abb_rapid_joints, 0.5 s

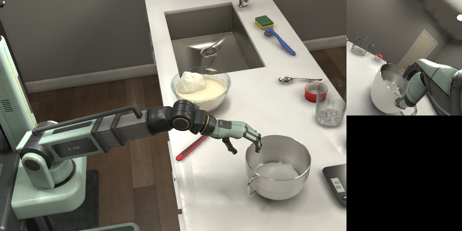R joints 18 109 43 88 5 -48 -5, 708 -190 186, 39 -10 -91, 89 -22 41, 60, tips 15 9 124, 21 85 126, 4 85 125, -12 85 122. Torso joints 543. Camera 452 -1147 1150, 4 77 -64, 99 -12 -9
MoveAbsJ [18.5,109.2,43.3,87.6,4.8,-48.3,-5.4], vmax, fine, tool0;
g_MoveTo 60.4;
Set_thumb [15.0,9.2,124.4];
Set_index [21.0,84.6,125.6];
Set_middle [4.1,84.5,125.4];
Set_ring [-12.4,85.1,121.7];
Set_torso [542.9];

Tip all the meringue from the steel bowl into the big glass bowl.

MoveAbsJ [18.7,107.4,55.7,99.6,4.2,-57.1,-4.9], vmax, fine, tool0;
g_MoveTo 45.3;
Set_thumb [15.2,16.9,124.4];
Set_index [21.0,76.6,125.6];
Set_middle [4.1,75.7,125.4];
Set_ring [-12.4,76.2,121.7];
